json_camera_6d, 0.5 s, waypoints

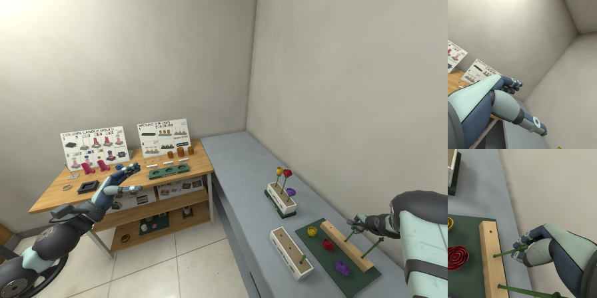R 558 343 632, 0 85 52, 52 -44 73, 4, tips 13 31 104, 20 46 105, 6 49 105, -8 34 55. L -263 83 452, 87 -33 36, 49 57 -66, 81, tips 13 10 103, 18 -89 104, 3 -89 105, -11 -90 102. Base. Camera 769, 0 -85 -53
{"right": {"position": [0.558, 0.343, 0.632], "rotation": [-0.852, -0.274, 0.447, 0.524, -0.442, 0.728], "gripper": 0.004, "thumb": [0.013, 0.031, 0.104], "index": [0.020, 0.046, 0.105], "middle": [0.006, 0.049, 0.105], "ring": [-0.008, 0.034, 0.055]}, "left": {"position": [-0.263, 0.083, 0.452], "rotation": [-0.014, -0.750, -0.661, 0.487, 0.573, -0.660], "gripper": 0.081, "thumb": [0.013, 0.010, 0.103], "index": [0.018, -0.089, 0.104], "middle": [0.003, -0.089, 0.105], "ring": [-0.011, -0.090, 0.102]}, "base": [0.000, 0.000, 0.000]}

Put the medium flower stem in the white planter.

{"right": {"position": [0.558, 0.331, 0.624], "rotation": [-0.853, -0.280, 0.441, 0.522, -0.444, 0.728], "gripper": 0.000, "thumb": [0.013, 0.033, 0.104], "index": [0.020, 0.044, 0.105], "middle": [0.005, 0.047, 0.105], "ring": [-0.008, 0.034, 0.053]}, "left": {"position": [-0.264, 0.083, 0.452], "rotation": [-0.014, -0.749, -0.662, 0.486, 0.573, -0.659], "gripper": 0.081, "thumb": [0.013, 0.010, 0.103], "index": [0.018, -0.089, 0.104], "middle": [0.003, -0.089, 0.105], "ring": [-0.011, -0.090, 0.102]}, "base": [0.000, 0.000, 0.001]}
